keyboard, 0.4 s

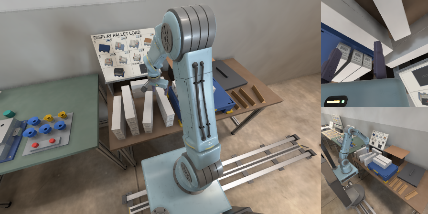R -35 527 522, 0 100 1, -94 0 35, 65. Base. Camera 771, 0 80 60, 100 0 0

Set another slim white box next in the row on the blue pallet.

> a101 r14 s34 q19
